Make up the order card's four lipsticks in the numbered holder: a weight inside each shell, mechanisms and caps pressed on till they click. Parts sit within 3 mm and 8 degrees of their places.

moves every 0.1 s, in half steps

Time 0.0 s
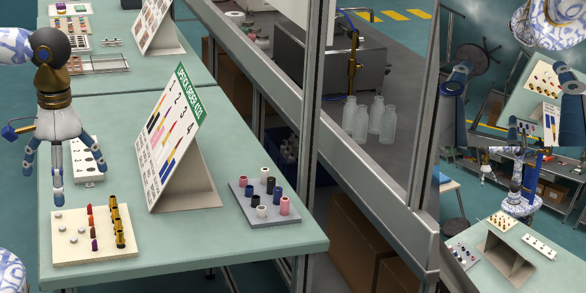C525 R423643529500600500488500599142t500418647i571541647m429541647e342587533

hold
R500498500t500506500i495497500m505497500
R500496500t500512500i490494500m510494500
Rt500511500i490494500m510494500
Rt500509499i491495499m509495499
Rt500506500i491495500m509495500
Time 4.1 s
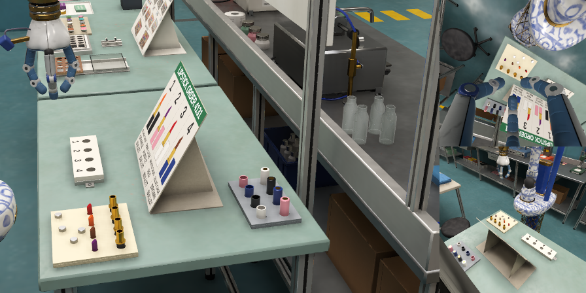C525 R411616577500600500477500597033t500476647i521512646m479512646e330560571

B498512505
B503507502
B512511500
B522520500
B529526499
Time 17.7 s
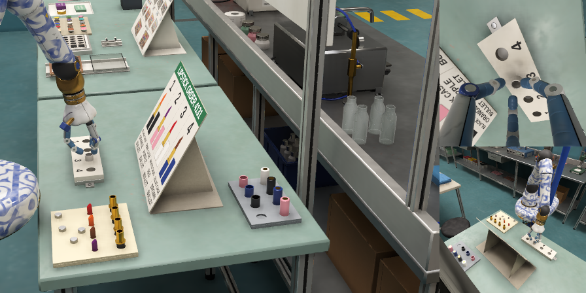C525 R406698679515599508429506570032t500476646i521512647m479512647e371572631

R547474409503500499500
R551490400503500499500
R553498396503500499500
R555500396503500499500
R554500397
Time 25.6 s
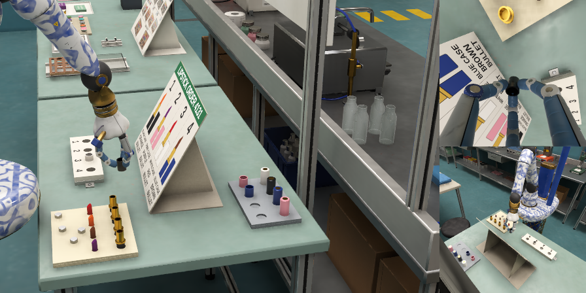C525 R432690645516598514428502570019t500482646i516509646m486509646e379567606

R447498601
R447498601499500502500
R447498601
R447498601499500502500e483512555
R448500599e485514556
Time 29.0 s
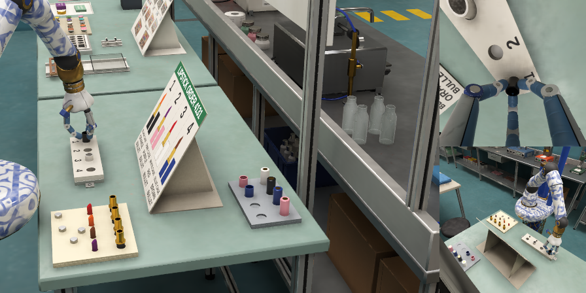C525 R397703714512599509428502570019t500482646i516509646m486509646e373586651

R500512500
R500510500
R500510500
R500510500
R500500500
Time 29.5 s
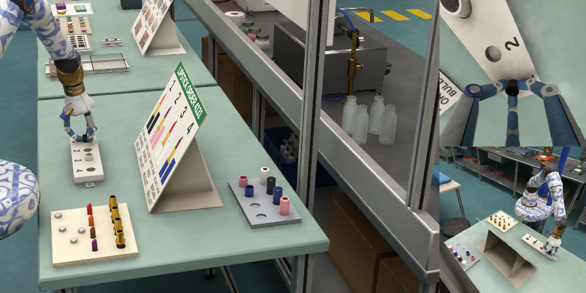C525 R397705714512599509428502570019t500482646i515508646m485508646e373588652

hold
hold
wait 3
R501498498i489493495m509494496
Rt500504498i495497498m504497498
R500496500t500499500i500500499m500501500
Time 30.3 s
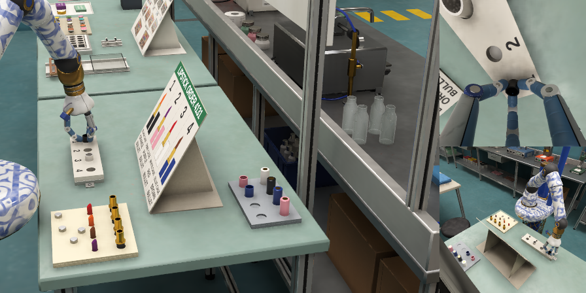C525 R397705714512599509428502570020t500482646i516509646m485508646e373587652

R500496500i501500500m499501500
R500496500t500498500i501501500m499501500
R500494500t500498500i501501500m498501500
R501478498t500496500i503502500m497502500
R503460490t500491500i508505500m492505500
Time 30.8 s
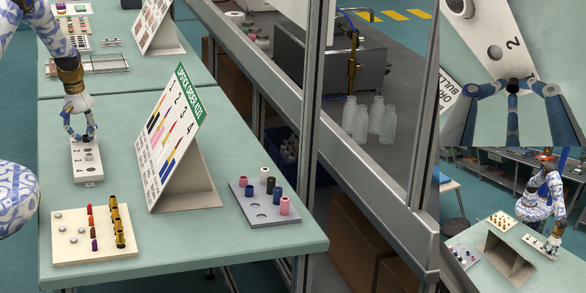C525 R397703714512599509428502570026t500479647i518510646m482510647e373586651

R517456464t500490500i509505500m490506500
R533464433498500499500t500492500
R543478412498502499500
R547490402i502501500
R549498399
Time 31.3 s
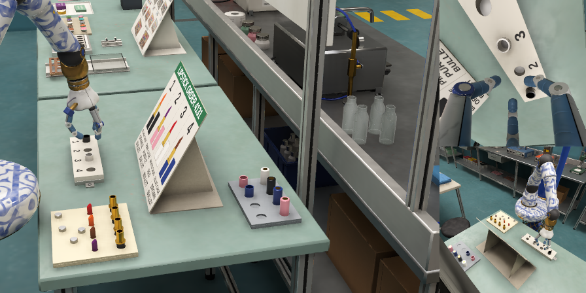C525 R404696699513599509429503570047t500468647i527515646m473516647e374577638

R549500399498500499500
R548500400
R548500400
R550500401498502499500
R549500399
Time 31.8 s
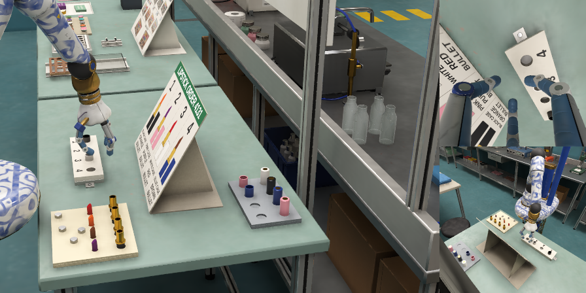C525 R416696673513599509429503570048t500468647i527516646m472516647e378571623

R549498399
R548498400
R548500400498500499500
R548500400
R548500400
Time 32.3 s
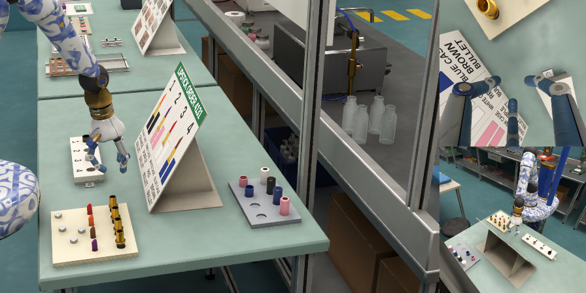C525 R430696644514599508429504570048t500468647i527516646m472516647e382569609

R551500400498502499500
R551500400e513502459
R550498401499502497500
R555498405
R561500406
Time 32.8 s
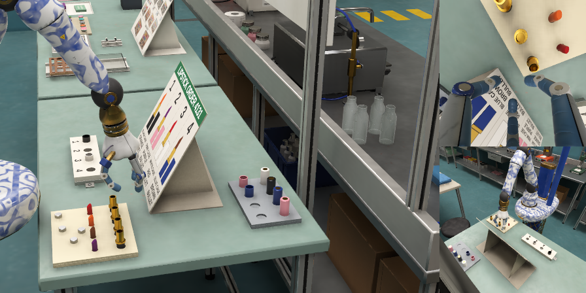C525 R443695618515599508430505571048t500468647i527516646m472516647e386570596

R568500413
R574500419
R583500431499500497500
R592500443
R602500461499502497500
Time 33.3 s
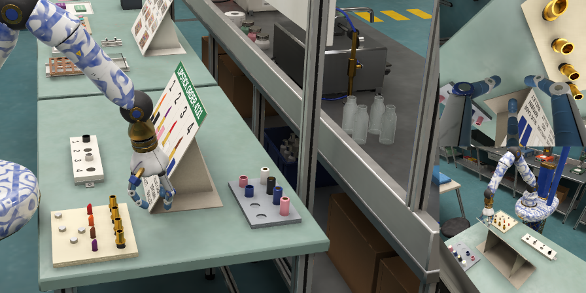C525 R461695600515599508430505571048t500468647i527516646m472516647e396577585

R608500479
R609502500
R608500518498500496500
R607500536
R603500545
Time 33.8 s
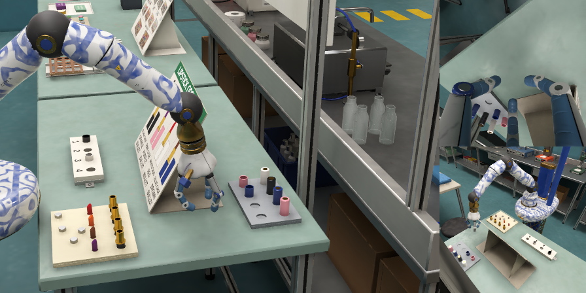C525 R491695598516599507430506571048t500468647i527516646m472516647e412592585

R598502554499502497500
R595502559
R587504561500502496500
R577508555
R551516540
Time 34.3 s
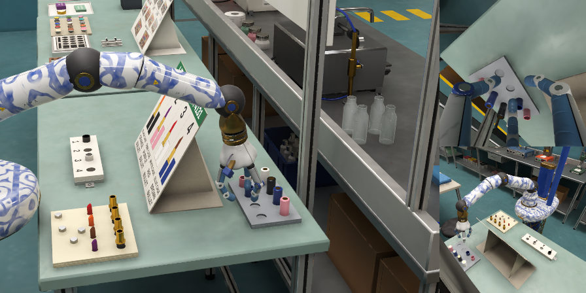C525 R515696612516598507431507572048t500468647i527516646m472516647e426615596

R526524523
R510516511
R502506504
hold
hold
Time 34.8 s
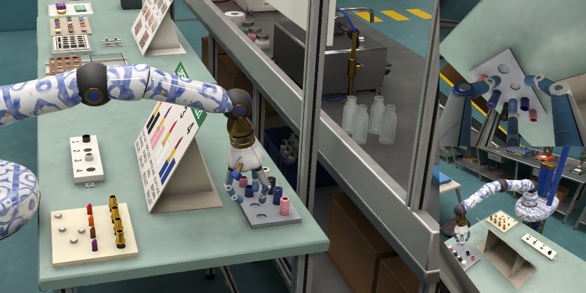C525 R518700615517598507431507572048t500468647i527516646m472516647e428622598

hold
hold
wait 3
R500510500
R501522503
R501532503
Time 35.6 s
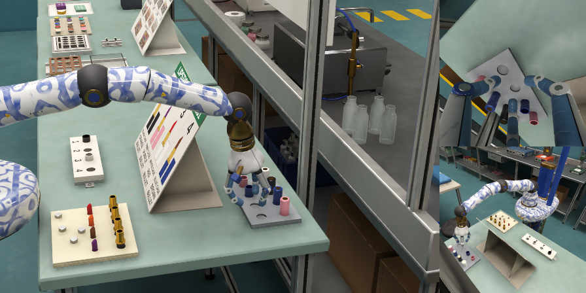C525 R518703615518598507431507572048t500468647i527516646m472516647e428623599

R500536500
R498532499
R498524499
R500514500
hold
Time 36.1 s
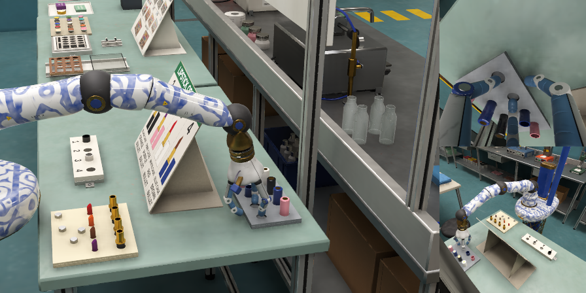C525 R518709615518598507431507572048t500468647i527516646m472516647e429627599

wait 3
R500500500
R500504500
R500506500
R500508500
R500508500
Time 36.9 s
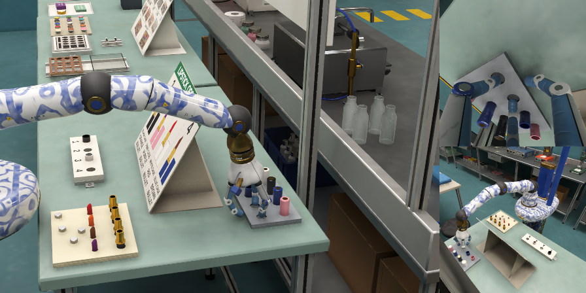C525 R518710615518598507431507572048t500468647i527516646m472516647e429627599

R500510500
R498510499
R500500500
R500498500
hold
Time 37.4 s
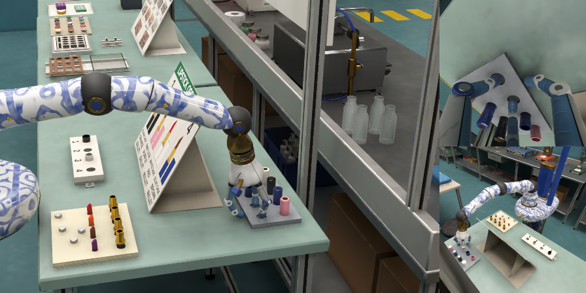C525 R518711615518598506431508572047t500468647i527515646m472516647e429628599

hold
hold
hold
Rt500504500i497499500m503498500
R498500499t500505500i496498500m508495500
Rt500505500m504497500
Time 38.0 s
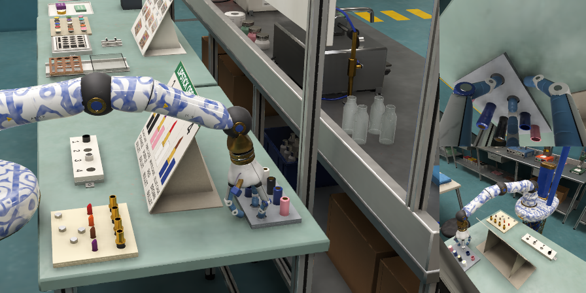C525 R518711615518598507431508572042t500471647i525515646m475515647e429628599

Rt500505500i496498500m504497500
Rt500505500i496498500m504498500
R499502502t500506500i496498500
Rt500504498i496498498m504498498
Rt500508497i491494496m508495496
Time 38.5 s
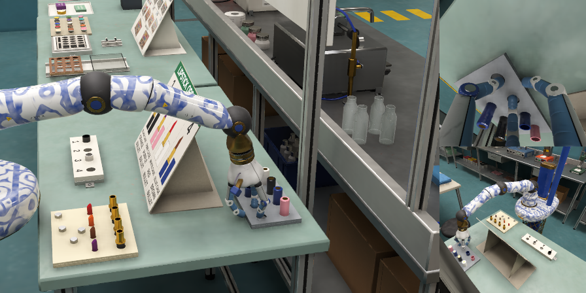C525 R518710615518598506431508572033t500475647i522513647m480511647e429627599

Rt500511495i486491493m513492493
Rt500506497i490495496m508496496
Rt500504498
Rt500503499i490495496m507496496
Rt500504499i489495495m508495496
Ri488494495m509494496
Rt500505498i487493494m510493495
Rt500506498
R503500495
R503500490
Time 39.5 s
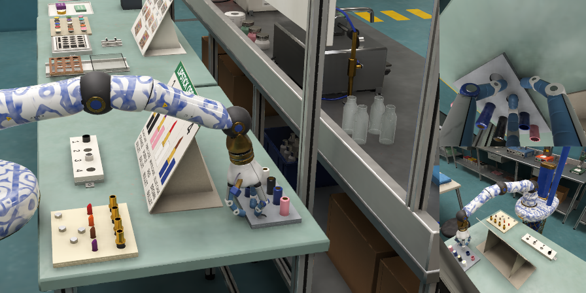C525 R518710615518598507431507572026t500481644i521511646m483511645e429627598

R504502486
R502502485
R502502485
R502502485
hold
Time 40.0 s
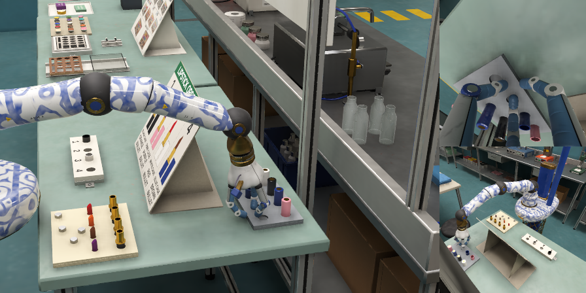C525 R518710613518598507431507572025t500482644i519511645m482512645e429627597

R501502491
hold
hold
R502502485
R503502476499504502500
R503502467
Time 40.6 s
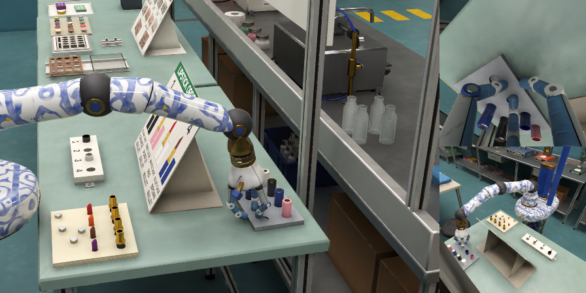C525 R519710611518598507431507572025t500482644i519511645m483512645e430628596

R505502464500504500500
R505502461500506500500
R505500461
R505500461499506502500
R505500464
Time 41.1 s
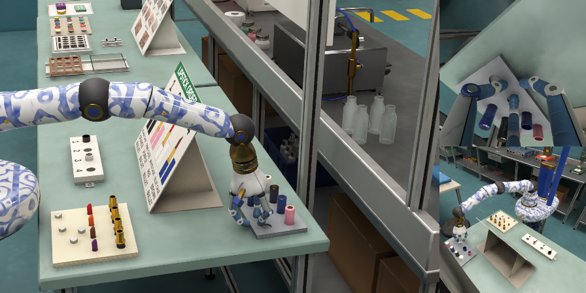C525 R520710602518598507434507575025t500482644i520510645m484512645e430629592

R505500468500504500500
R505500473500504500500
R501500482
hold
hold
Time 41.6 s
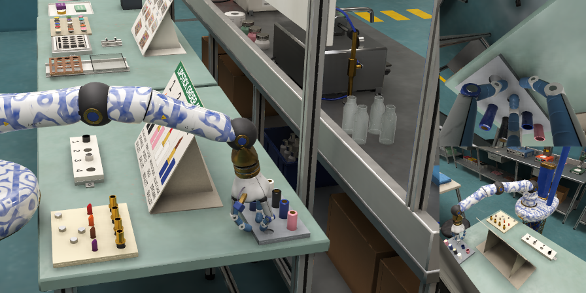C525 R520710597518598506435507576025t500482644i520510645m484512645e430630590

R500502488
R502502478502504501500
R503502464
R503502455500506500500
R501502452499504502500
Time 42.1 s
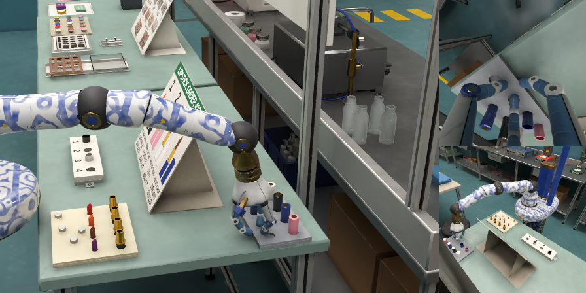C525 R521710592518598507436507577025t500482644i521510645m484513645e430632587

R498502452499500502500
R491502453500498500500
R482502456498496499500
R471500459497494501500
R464500467499494502500
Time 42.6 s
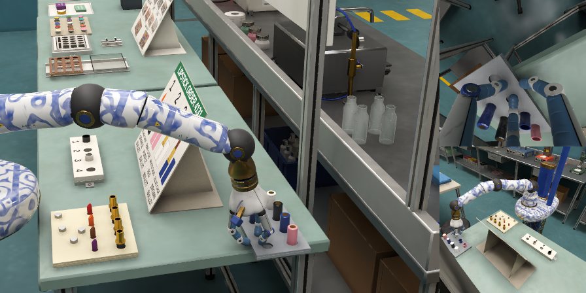C525 R518710581518598506434508575025t500481644i519510645m483511645e428627581

R460500474499494502500
R454500480499494502500
R453500486499494502500
R452500487499496502500
R452500487499496502500
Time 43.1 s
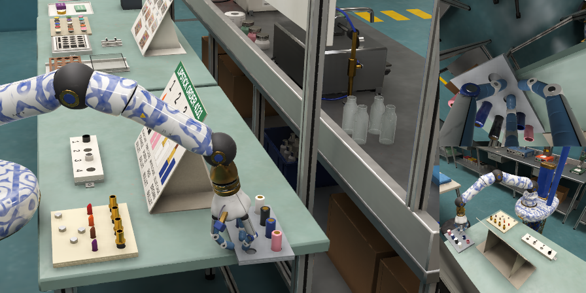C525 R507710577518598506431508572024t500480645i516509644m480508646e423613575

R452500487499494502500
R452500487
R453500488500496500500
R453500488500494500500
R455500489499494502500
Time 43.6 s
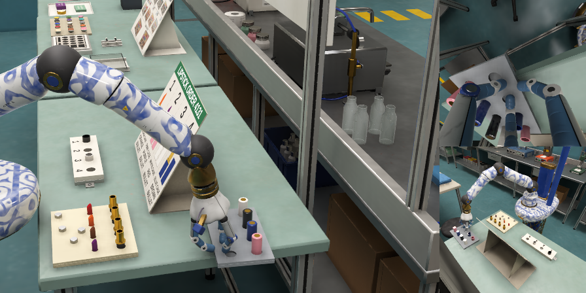C525 R497711574519598506429509569024t500480645i514509643m479507646e417603571

R463500492
R474500494499496502500
R486500496
hold
hold
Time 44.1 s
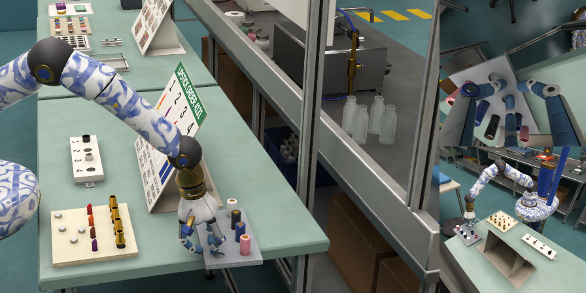C525 R490711572518598506427509568024t500480645i514509643m478506646e414600570

R500500500500500500500
hold
hold
hold
R500500500500500500500
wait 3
Rm514496494
Rt500505497i496497498m513497494
R498500499500498500500t500500499i502500501m506500497
Rt500496501i507503503m500504500
Rt500495502i509504504m498505501
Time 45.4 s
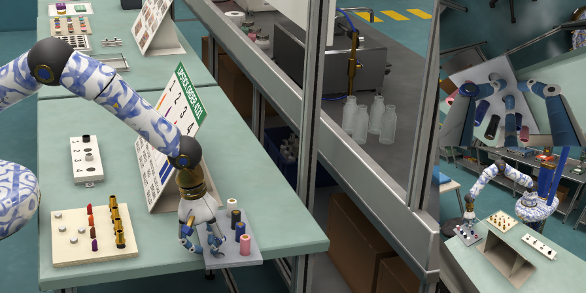C525 R490711572518598506427509567025t500479645i515510644m478506645e414600570

Rt500494502i509504503m498506501
R499498502t500495501i504502501m499506501
R499496502t500496501m500506501
R500494500t500500501m501506501
R498484499501500503500t500501500m502506500
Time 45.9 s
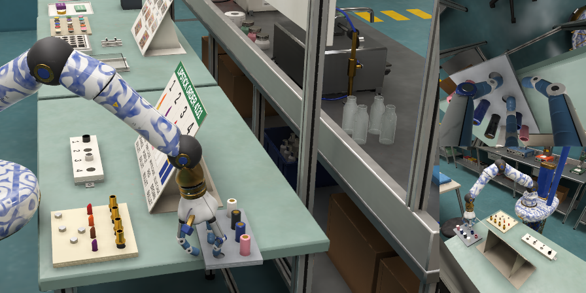C525 R490710572518598506427509567039t500472647i523513646m474511647e414600570

R500468500499504506500m504506500
R502450513497506510500m503503499
R501440533497506512500m501498500
R500444558497504512500
R500460582497504510500m500497500
